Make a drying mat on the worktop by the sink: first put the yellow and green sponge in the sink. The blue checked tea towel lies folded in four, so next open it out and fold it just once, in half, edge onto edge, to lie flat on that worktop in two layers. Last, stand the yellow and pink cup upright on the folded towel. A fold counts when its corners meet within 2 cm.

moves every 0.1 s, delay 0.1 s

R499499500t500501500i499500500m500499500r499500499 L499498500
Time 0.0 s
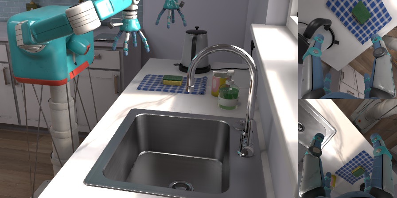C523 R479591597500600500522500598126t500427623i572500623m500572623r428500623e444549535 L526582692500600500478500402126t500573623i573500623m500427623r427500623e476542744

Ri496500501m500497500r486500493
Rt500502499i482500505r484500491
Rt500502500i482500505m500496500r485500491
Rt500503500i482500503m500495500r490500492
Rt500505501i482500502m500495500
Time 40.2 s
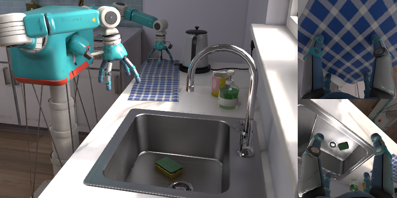C523 R472600526514599497538498592126t500428623i573500623m500573623r427500623e397553503 L515648749500600501490501401126t500573623i573500623m500427623r428500623e452578780

L503498533
L503498534
L503498534
L503498533
L502499533
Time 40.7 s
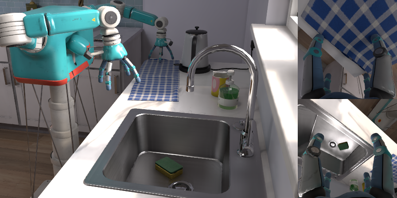C523 R472600526514599497538498592126t500428623i573500623m500573623r427500623e397553503 L517648767500600501490501401126t500573623i573500623m500427623r428500623e448576782

L502499533
L503497533501500500500
L502494530
L501483519
R499499500 L500471510
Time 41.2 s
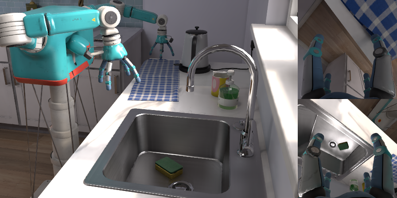C523 R472600526514599497538498592126t500428623i573500623m500573623r427500623e397553503 L518645782500600502490501401126t500573623i573500623m500427623r428500623e447575783

L500465504
L500468502
L500480501
hold
hold
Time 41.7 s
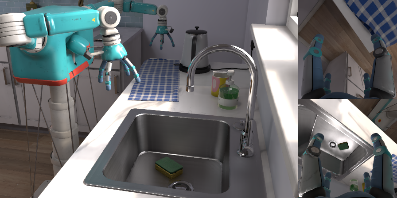C523 R472600526514599497538498592126t500428623i573500623m500573623r427500623e397553503 L519633784500600502490502401126t500573623i573500623m500427623r428500623e446570783

hold
L495490476499501499500
L492481452499502498500
L490477441499502497500
L490478441499501497500
L491479442498501498500
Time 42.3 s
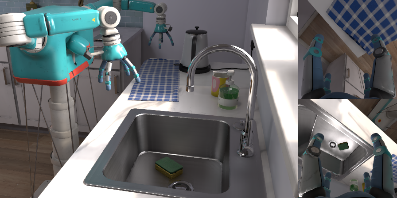C523 R472600526514599497538498592126t500428623i573500623m500573623r427500623e397553503 L515625764503600501488501401126t500573623i573500623m500427623r428500623e444566784

L492479442498502498500
L492482441498502498500
L494486440498503496500
L496491439497504493500
L498495439497505491500e523510487
